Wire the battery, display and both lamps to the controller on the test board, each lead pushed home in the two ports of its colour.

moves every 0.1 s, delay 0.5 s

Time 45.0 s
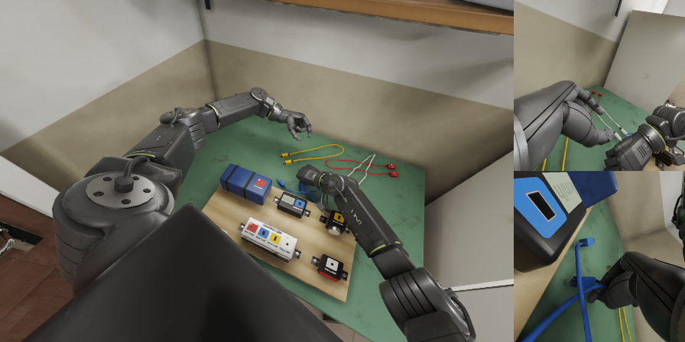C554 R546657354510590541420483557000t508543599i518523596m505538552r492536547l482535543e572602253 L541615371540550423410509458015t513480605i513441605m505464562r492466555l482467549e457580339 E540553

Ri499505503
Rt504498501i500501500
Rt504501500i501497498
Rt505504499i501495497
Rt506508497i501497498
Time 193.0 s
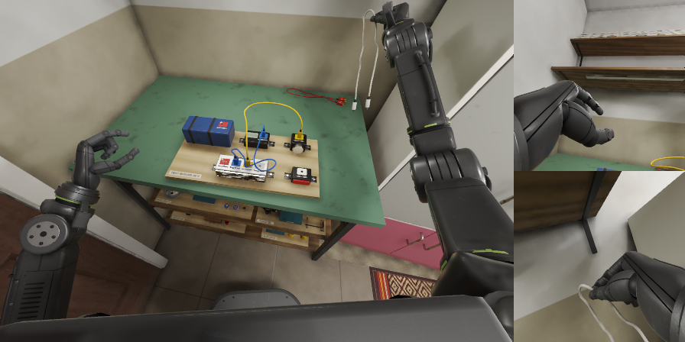C554 R586546419465530589579459545000t513536606i515543606m506538553r492536547l482535542e590576302 L433575323567516572537577448015t513480605i513441605m506463562r492466555l482467550e412616212 E497553

hold
hold
hold
hold
hold
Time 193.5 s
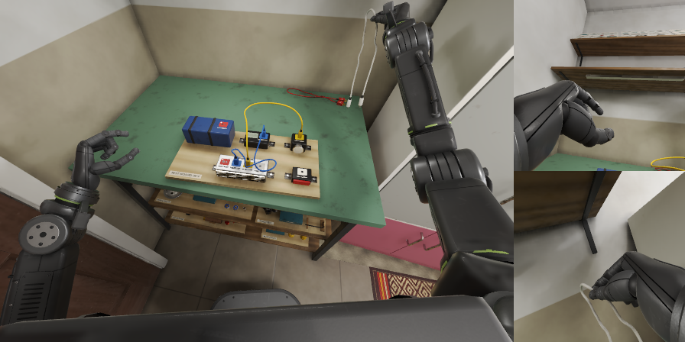C554 R586546419465530589580459545000t513536606i515543606m506538553r492536547l482535542e590576302 L433575323567516572537578449015t513480605i513441605m506463562r492466555l482467550e412616212 E497553

hold
hold
hold
hold
hold
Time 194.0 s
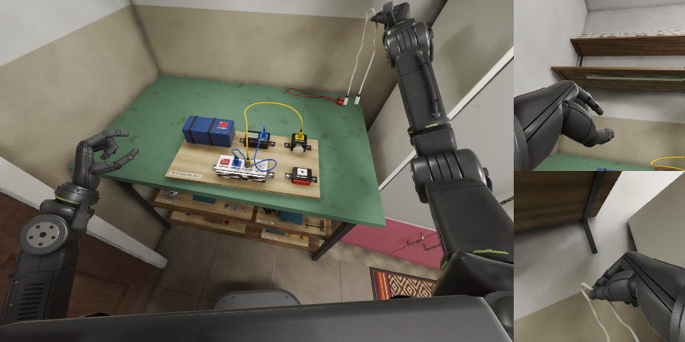C554 R586546419465530589580459545000t513536606i515543606m506538553r492536547l482535542e590576302 L433575323567516572537578449015t513480605i513441605m506463562r492466555l482467550e412616212 E497553

hold
hold
hold
hold
hold
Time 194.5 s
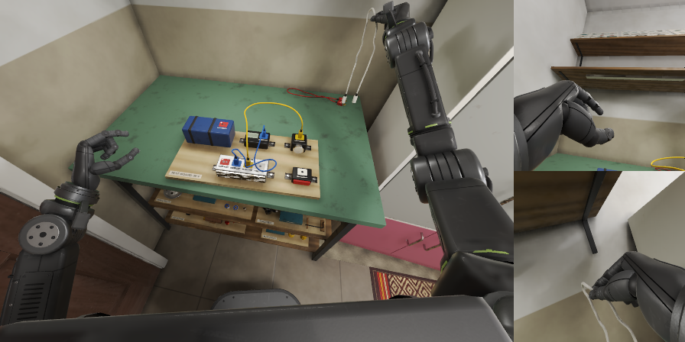C554 R586546419465530589580459545000t513536606i515543606m506538553r492536547l482535542e591576302 L433575323567516572537578449015t513480605i513441605m506463562r492466555l482467550e412616212 E497553

hold
hold
hold
hold
hold
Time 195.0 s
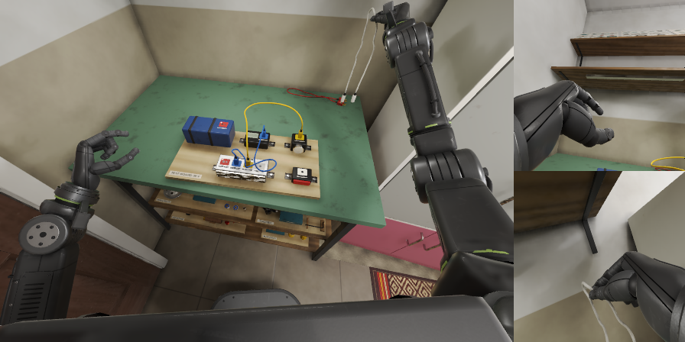C554 R586546419465530589580459545000t513536606i515543606m506538553r492536547l482535542e591576302 L433575323567516572537578448015t513480605i513441605m506463562r492466555l482467550e412616212 E497553

hold
hold
hold
hold
hold
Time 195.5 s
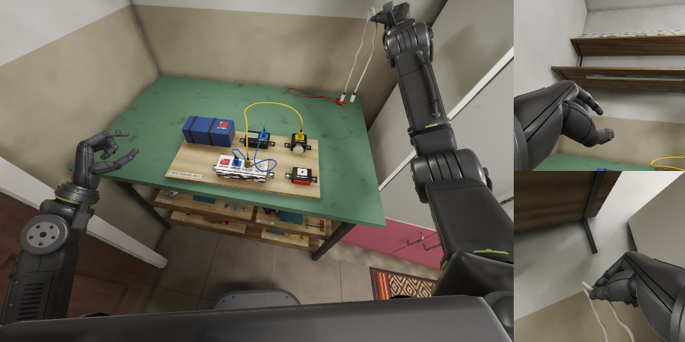C554 R586546419465530589580459545000t513536606i515543606m506538553r492536547l482535542e591576302 L433575323567516572537578448015t513480605i513441605m506463562r492466555l482467550e412616212 E497553

hold
hold
hold
R499500498500499499500
R498506494502494495500
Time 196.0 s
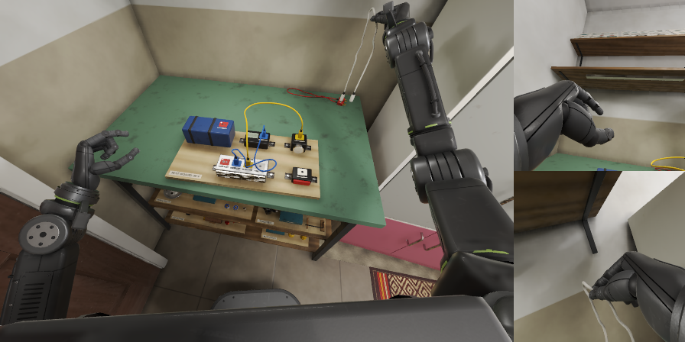C554 R586546419465530589580459545000t513536606i515543606m506538553r492536547l482535542e591576302 L433575323567516572537578448015t513480605i513441605m506463562r492466555l482467550e412616212 E497553

R496514489504488491500
R494520485506483487500
R493523484507480485500
R493523483507479485500
R493523482507479484500
R494524478506479484500
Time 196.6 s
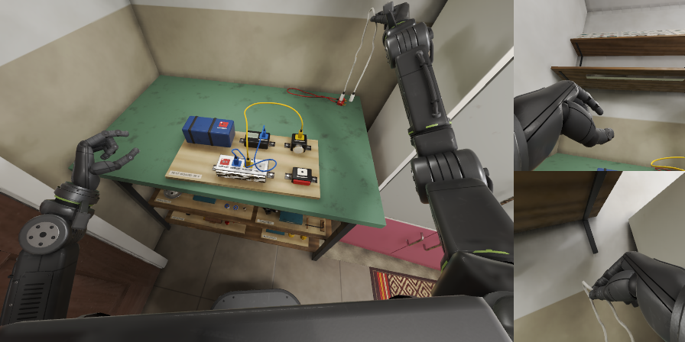C554 R585546418464530589578458546000t513536606i515543606m506538553r492536547l482535542e591576302 L433575323567516572537578448015t513480605i513441605m506463562r492466555l482467550e412616212 E497553

R495525474505480484500
R497526465501485485500
R498527458497490486500
R498528452493494487500
R498527450492496487500
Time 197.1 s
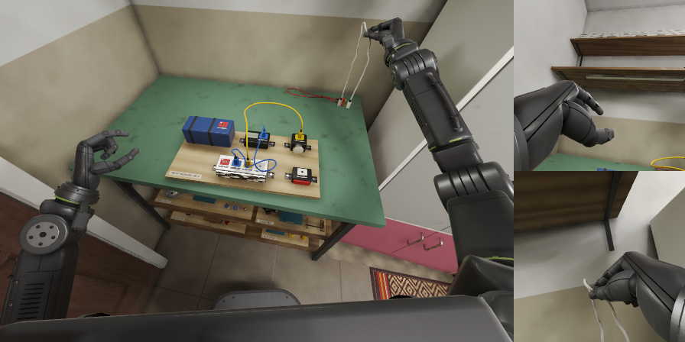C554 R582554413450531581556441558000t513536606i515543606m506538553r492536547l482535542e602577294 L433575323567516572537578448015t513480605i513441605m506463562r492466555l482467550e412616212 E497553

R499527450491498487500
R499528450491499487500
R500530451490500487500
R501531452490500487500
R501532453490499487500
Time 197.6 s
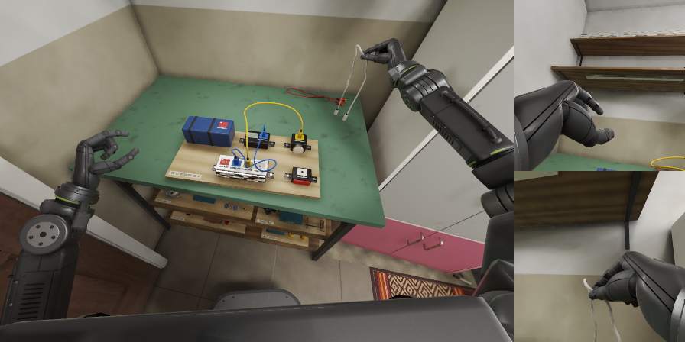C554 R581565400443541571532431565000t513536606i515543606m506538553r492536547l482535542e615571282 L433575323567516572536578448015t513480605i513441605m506463562r492466555l482467550e412616212 E497553

R502534454490499488500
R502536455490500488500
R502537456490500488500
R502538458490500487500
R502539459490500487500
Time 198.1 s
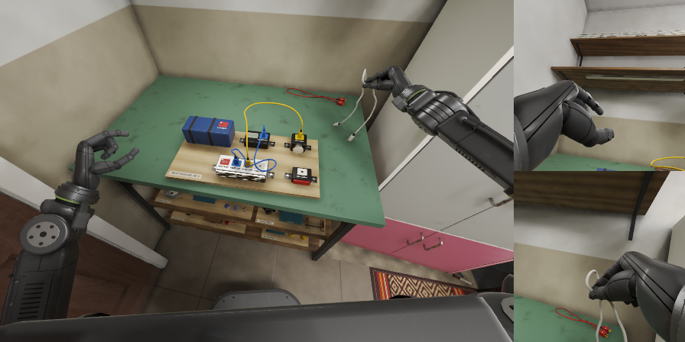C554 R581576382451558565521435573000t513536606i515543606m506538553r492536547l482535542e624570267 L433575323567516572536578448015t513480605i513441605m506463562r492466555l482467550e412616212 E497553

R502541461490500487500
R502542462490500487500
R502543464490500488500
R502543467490500488500
R502541470491500489500
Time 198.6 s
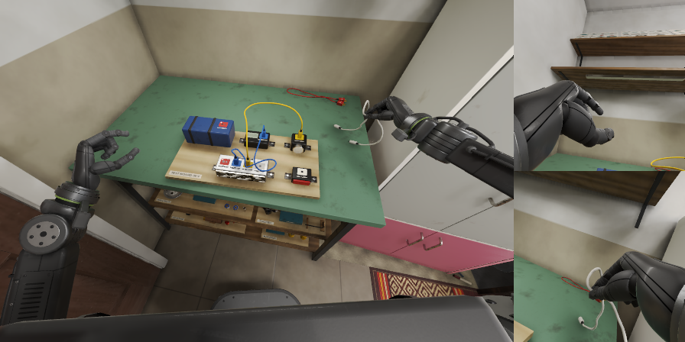C554 R583589367460571558512442580000t513536606i515543606m506538553r492536547l482535542e629563255 L433575323567516572536578449015t513480605i513441605m506463562r492466555l482467550e411616212 E497553

R502539473492500489500
R502535475493500490500
R501531478493500492500
R501526481494500493500
R501521485495501494500
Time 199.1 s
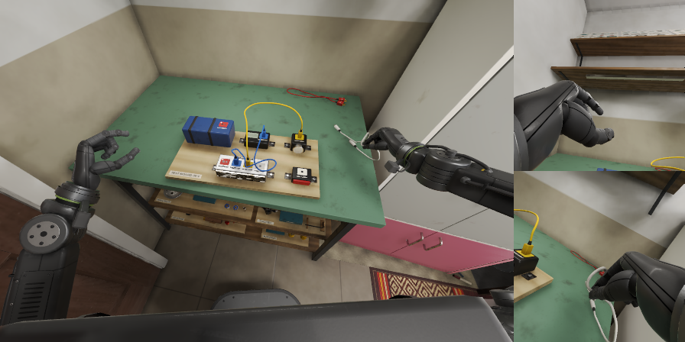C554 R584608351475585547502452588000t513536606i515543606m506538553r492536547l482535542e630556250 L433575323567516572537578448015t513480605i513441605m506463562r492466555l482467550e411616212 E497553

R500514490
R500507494
hold
hold
hold
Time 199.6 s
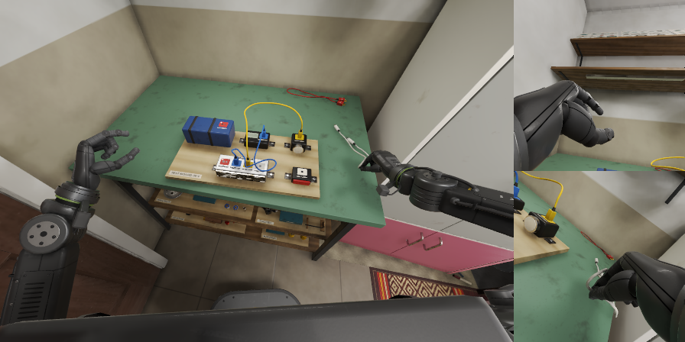C554 R585621342486591538497461592000t513536606i515543606m506538553r492536547l482535542e630556249 L433575323567516572536578448015t513480605i513441605m506463562r492466555l482467550e411616212 E497553

R488502501
R477505504
R470507505
R472506505
R480504503
